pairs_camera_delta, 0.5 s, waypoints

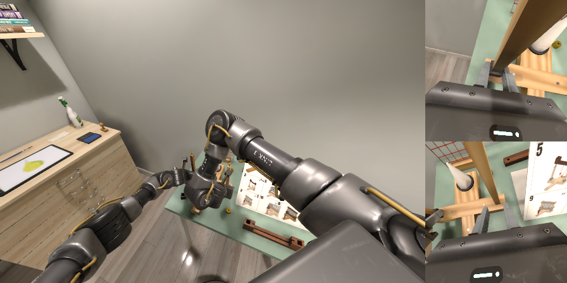R 63 225 726, 27 13 95, 93 24 -30, 32. L -113 193 857, 27 12 96, 93 23 -29, 26. Base. Head -23 39. Camera 1521, 0 -78 -63

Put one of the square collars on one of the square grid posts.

R: position x=+0 y=+0 z=+0 rotation rx=-0.1 ry=+0.0 rz=+0.1 | L: position x=+0 y=+1 z=+1 rotation rx=+0.1 ry=+0.3 rz=+0.1 grip=+17 | base forward=+0 left=+0 turn_left=+0.0
